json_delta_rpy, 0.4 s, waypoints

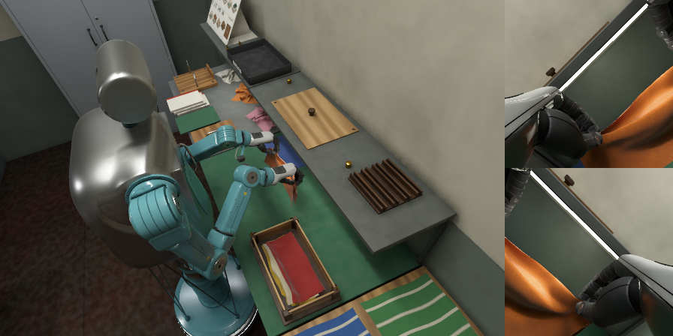R 458 -53 223, 38 0 -93, 93 1 38, 0, tips 18 44 123, 21 58 126, 4 54 124. L 456 127 224, 38 0 -92, -92 -1 -38, 0, tips 20 -45 122, 21 -59 127, 5 -55 126. Base. Camera 166 -682 1064, 16 66 -73, 93 -35 -12

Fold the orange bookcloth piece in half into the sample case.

{"right": {"position": {"x": -0.3, "y": 0.2, "z": -0.1}, "rotation": {"roll": 0.0, "pitch": 0.1, "yaw": 0.0}, "thumb": {"thumb_x": 0.2, "thumb_y": 2.9, "thumb_z": -1.7}, "index": {"index_x": -0.5, "index_y": -5.6, "index_z": -1.9}, "middle": {"middle_x": 0.1, "middle_y": -1.1, "middle_z": -0.6}}, "left": {"position": {"x": -0.2, "y": 0.3, "z": -0.1}, "thumb": {"thumb_x": 0.0, "thumb_y": -3.2, "thumb_z": -1.1}, "index": {"index_x": 0.2, "index_y": 4.8, "index_z": -0.7}, "middle": {"middle_x": 0.0, "middle_y": 0.8, "middle_z": -0.4}}, "base": {"forward": -1.5, "left": -5.4, "turn_left": 0.0}}
